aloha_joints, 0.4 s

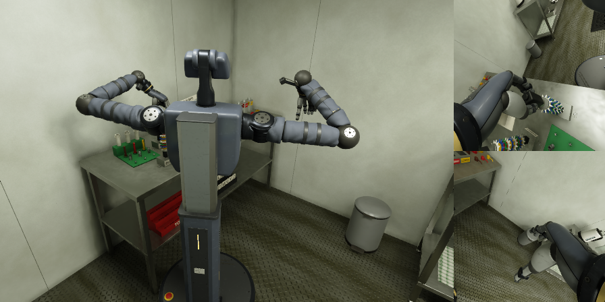R joints 114 99 -70 134 -96 107 -123, 331 -430 1179, 0 0 -100, 87 -50 0, 96, tips 15 -12 123, 21 106 124, 4 106 125, -13 107 122, -28 104 102. L joints 132 82 -116 110 128 -77 -48, 410 318 1116, 0 0 -100, -24 97 0, 21, tips 15 -28 124, 23 -65 125, 6 -64 125, -10 -43 56, -22 -42 51. Torso joints 705. Base. Camera -953 -187 1613, 88 9 -46, 11 -99 2
[2.296, 1.431, -2.025, 1.926, 2.233, -1.343, -0.842, 0.22, 0.015, -0.028, 0.124, 0.023, -0.065, 0.125, 0.006, -0.064, 0.125, -0.010, -0.043, 0.056, -0.022, -0.042, 0.051, 1.982, 1.731, -1.216, 2.341, -1.676, 1.863, -2.140, 1.00, 0.015, -0.012, 0.123, 0.021, 0.106, 0.124, 0.004, 0.106, 0.125, -0.013, 0.107, 0.122, -0.028, 0.104, 0.102, 0.705, 0.000, 0.000, 0.000]

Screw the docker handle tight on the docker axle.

[2.296, 1.434, -2.024, 1.929, 2.232, -1.345, -0.842, 0.24, 0.015, -0.026, 0.124, 0.024, -0.066, 0.125, 0.006, -0.066, 0.125, -0.010, -0.043, 0.056, -0.022, -0.042, 0.051, 1.982, 1.731, -1.215, 2.341, -1.676, 1.864, -2.140, 1.00, 0.015, -0.012, 0.123, 0.021, 0.106, 0.124, 0.004, 0.106, 0.125, -0.013, 0.107, 0.122, -0.028, 0.104, 0.102, 0.705, 0.000, 0.000, 0.000]
